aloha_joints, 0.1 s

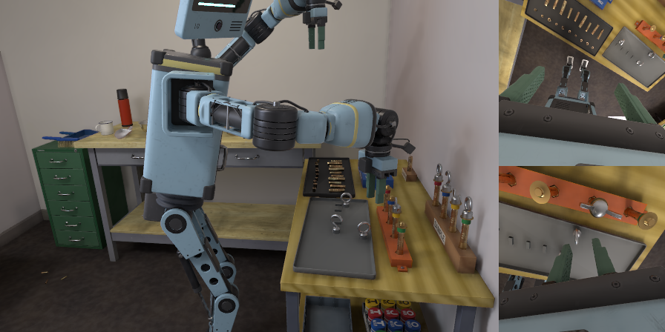R joints 96 62 -89 88 87 -85 16, 490 -431 139, 0 0 -100, 16 -99 0, 32. L joints 143 4 -93 55 124 -112 57, 453 26 536, 1 0 -100, 0 -100 0, 110. Torso joints 497. Base. Camera 71 -1334 558, 8 95 -31, 99 -10 -6
[2.498, 0.070, -1.629, 0.961, 2.170, -1.948, 0.987, 1.00, 1.676, 1.090, -1.562, 1.528, 1.520, -1.478, 0.276, 0.29, 0.497, 0.000, 0.000, 0.000]

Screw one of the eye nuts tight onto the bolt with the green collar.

[2.498, 0.069, -1.630, 0.960, 2.169, -1.948, 0.986, 1.00, 1.633, 1.118, -1.567, 1.607, 1.495, -1.438, 0.480, 0.29, 0.497, 0.000, 0.000, 0.000]
